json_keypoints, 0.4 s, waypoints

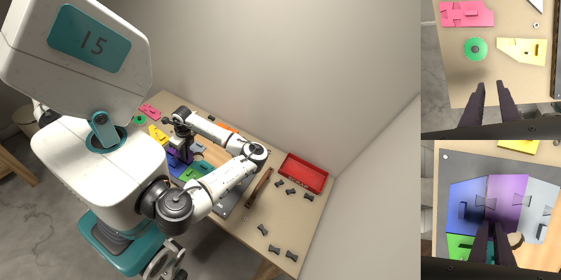R 350 -9 56, 0 -1 -100, 100 0 0, 11. L 330 320 138, 0 0 -100, 7 -100 0, 24. Base. Camera -87 -414 882, 55 34 -76, 58 -81 5
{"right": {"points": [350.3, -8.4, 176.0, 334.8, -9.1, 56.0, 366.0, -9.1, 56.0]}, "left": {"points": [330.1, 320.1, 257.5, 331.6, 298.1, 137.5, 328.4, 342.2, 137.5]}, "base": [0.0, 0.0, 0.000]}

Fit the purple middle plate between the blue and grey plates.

{"right": {"points": [348.8, -9.3, 172.7, 338.9, -9.8, 52.7, 359.0, -9.9, 52.7]}, "left": {"points": [330.0, 320.3, 257.4, 331.5, 298.2, 137.4, 328.3, 342.3, 137.4]}}
